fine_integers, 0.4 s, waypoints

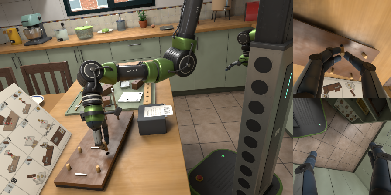R 151 -223 856, 42 -2 -91, 91 -4 42, 126, tips 0 -75 146, 12 74 147, -12 74 147. L 119 703 939, 0 0 -100, -82 57 0, 5, tips 0 12 146, 12 -11 147, -12 -8 146. Base. Camera -422 892 1386, 71 -52 -47, -63 -76 -11
15063,-22333,85601,20250,19281,4233,12610,0,-7487,14558,1152,7370,14671,-1151,7370,14671,11936,70308,93909,-14482,27876,-26,459,0,1180,14572,1151,-1142,14660,-1151,-835,14606,0,0,0

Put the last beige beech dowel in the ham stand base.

15096,-22328,85560,20253,19283,4238,12610,0,-7483,14560,1151,7360,14675,-1152,7360,14675,12087,70139,93189,-14234,27697,487,298,0,983,14515,1152,-842,14538,-1152,-772,14523,20,40,-7
